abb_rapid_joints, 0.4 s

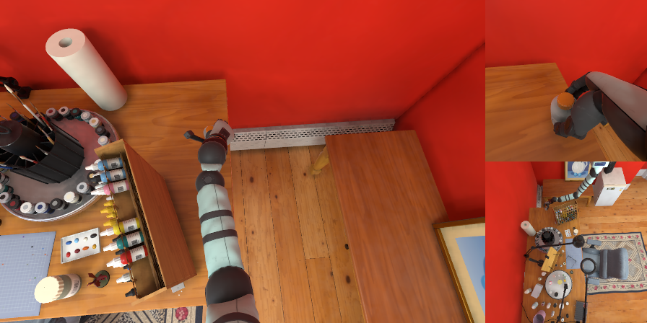R joints -9 24 67 15 -45 41, 662 74 58, 29 37 -88, 79 -61 0, 45, tips 15 16 124, 23 76 125, 5 76 125, -12 42 56, -28 39 51. Torso joints 323. Base. Camera 256 -4 813, 36 -3 -93, -8 -100 0
MoveAbsJ [-8.6,23.6,66.8,14.6,-45.2,41.1], vmax, fine, tool0;
g_MoveTo 45.4;
Set_thumb [14.9,15.9,124.3];
Set_index [23.1,76.1,125.3];
Set_middle [5.0,76.5,125.1];
Set_ring [-11.7,42.1,55.7];
Set_little [-27.5,39.2,51.2];
Set_torso [323.2];
Set_base [0.0,0.0,0.0];

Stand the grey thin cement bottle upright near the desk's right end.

MoveAbsJ [-10.8,31.6,51.3,13.3,-37.9,43.6], vmax, fine, tool0;
g_MoveTo 30.4;
Set_thumb [15.9,29.1,122.4];
Set_index [22.6,69.9,124.5];
Set_middle [5.0,69.4,123.3];
Set_ring [-11.6,42.1,55.6];
Set_little [-27.2,38.8,52.0];
